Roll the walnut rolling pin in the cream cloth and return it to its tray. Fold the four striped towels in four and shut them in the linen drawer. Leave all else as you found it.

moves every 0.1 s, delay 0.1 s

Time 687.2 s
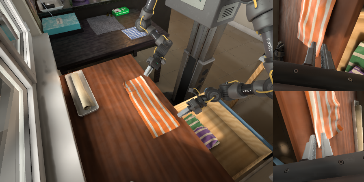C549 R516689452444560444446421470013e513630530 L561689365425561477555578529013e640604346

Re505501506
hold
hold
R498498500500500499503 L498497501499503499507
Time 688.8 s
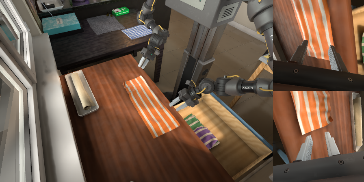C549 R507676459450570449438430466030e516628550 L552679374435576492576563486053e634594336

R484494503502500497503 L479500513494514491505
R483493502502500497500 L479501514494514491500
R481494502502500497500 L478501514494513491504
R481494502502501497500 L477501515493513492500
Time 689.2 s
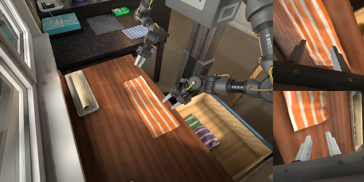C549 R501674460452572451435432464033e511625553 L545680378443582496578553468058e623594334

R479494501502500497500 L476500515493514492505
R479494500501500497500 L477501515494514491500
R478493500501500497500 L477501514494514491504
R479494500502500497500 L478502514493513491500
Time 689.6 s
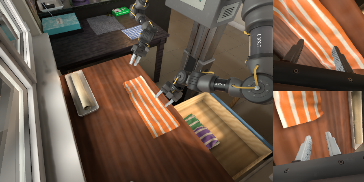C549 R492671460454576453432436463033e501619555 L534680385453588499575539447071e607596334

R478494501502500497503 L478502514493513491505
R479494500502500497500 L479502513493513491500e449499513
R479495500502500497500 L481502512494513492504e453497514
R479495500502500497500 L484502510494512492500
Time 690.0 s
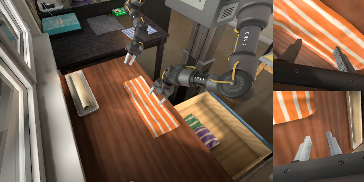C549 R483669460457578455430440462036e492612558 L526681390463593498567525430080e588596338

R480496501502500497500 L486502508494511492505
R482496500502500497500 L488502507495511493500
R483497499502500497500 L490504506495510493500
R484497500502500497500 L493507504496508494500
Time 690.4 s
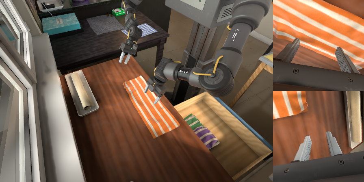C549 R475667460459581457428443461036e487607559 L520682394472596496557513419085e573595344

R484497500502500497503 L494510504496507496500
R486498499501500497500 L495515503497506497500
R488498499501500498500 L495518503497505497500
R490498499502500498500 L495520502498505497500
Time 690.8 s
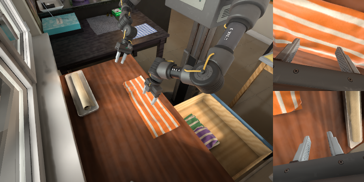C549 R469666460463583459425447460039e484605556 L518687395477597493550506413085e566596349

R491498500502500498500 L496519502498505497500
R494499500 L498516501498504497500
R496499500501501499500 L499511501498503498500
R499500500 L500505501
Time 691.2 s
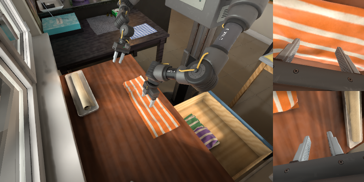C549 R466665460464585461424449459039e481604554 L516694396481598492545501411085e563598354

L500502501
hold
hold
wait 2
L500501500
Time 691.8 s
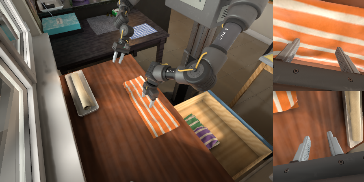C549 R465665460464585461424449459039e481604553 L516695396481598491544500410085e562599355

L500503499
L500503499
L499503500
L499503500
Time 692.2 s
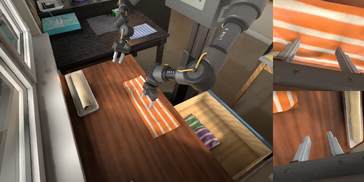C549 R465665460464585461424449459039e481604553 L516696396481598491544500410085e562599355

L500503500
L500503499
L499503500500500500493
L499503500
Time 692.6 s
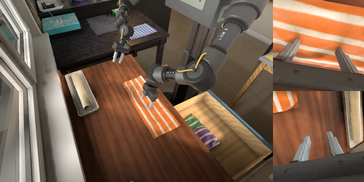C549 R465665460464585461424449459039e481604553 L516697396481598491544500410085e562600356

L499503500
hold
L500503500500500500496
hold
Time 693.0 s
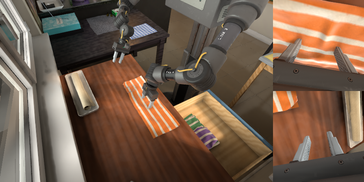C549 R466665460464585461424449459039e481604553 L515697396481598491544500410074e562600356

L500502500
hold
L500503500500500500494
hold
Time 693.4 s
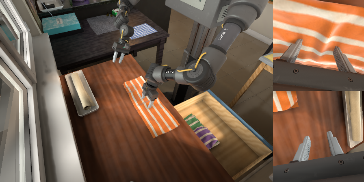C549 R466665460464585461424449459039e481604553 L515697396481598491544500410069e562600356

hold
hold
L500502499500500500495
hold
L500503500
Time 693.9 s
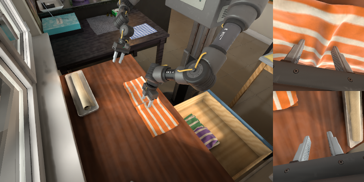C549 R466665460464585461424449459039e481604553 L515697396481598491544500410064e562600356

hold
L500503500500500500494
hold
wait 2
L500502499500500500495
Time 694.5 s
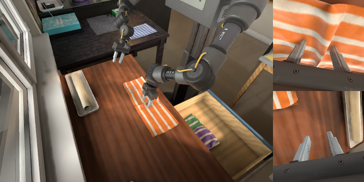C549 R466665460464585461424449459039e481604553 L515697396481598491544500410058e562600356

hold
hold
L500503500
L500503500500500500495
hold
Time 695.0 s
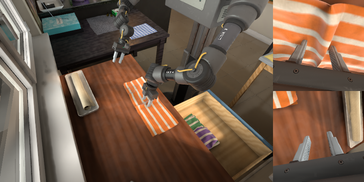C549 R466665460464585461424449459039e481604553 L515697396481598491544500410053e562600356

hold
hold
L501503499500500500494
hold
hold
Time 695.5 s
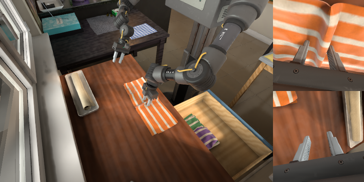C549 R466665460464585461424449459039e481604553 L515697396481598491544500410043e562600356

hold
L500502500500500500495
L500503500
L500503500
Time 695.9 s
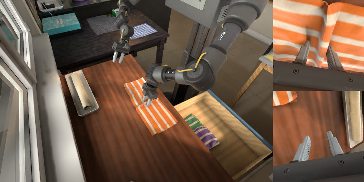C549 R466665460464585461424449459039e481604553 L515697396481598491544500410038e562600356

hold
L500503500500500500495
hold
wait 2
L501502500501500500494
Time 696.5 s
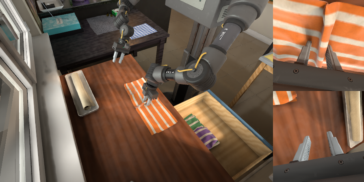C549 R466665460464585461424449459039e481604553 L515697396481598491544500410033e562600356

hold
L500503500
hold
L500503500500500500495
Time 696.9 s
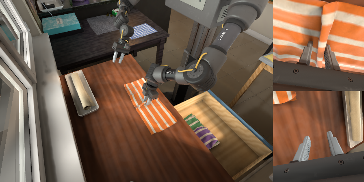C549 R466665460464585461424449459039e481604553 L515697396481598491544501410028e562600356

hold
hold
L501502500
hold
hold
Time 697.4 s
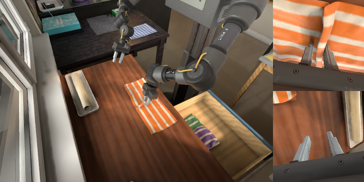C549 R466665460464585461424449459039e481604553 L515697396481598491544501410023e562600356

L500501500500501500494
L500500500500501500490
hold
L500499500
L500499499500500500493
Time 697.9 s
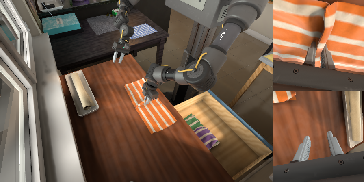C549 R465665460464585461424449459039e481604553 L515697396480598491543501410013e562600356

L500499499500500500493
hold
hold
hold
L500501500500500500490
